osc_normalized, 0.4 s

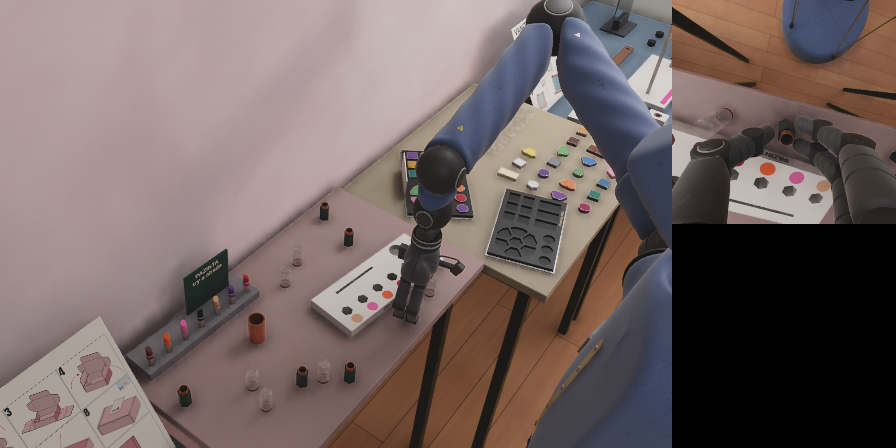R 520 -185 42, 2 4 -100, -14 99 4, 24, tips 0 -24 177, 15 23 178, -15 23 178. Camera 105 819 1211, 39 -64 -66, -83 -56 4

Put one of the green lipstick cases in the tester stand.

[0.000, 0.000, 0.000, 0.000, 0.000, 0.000, 0.87, 0.000, 0.041, 0.000, 0.000, -0.030, 0.000, 0.000, -0.029, 0.000]
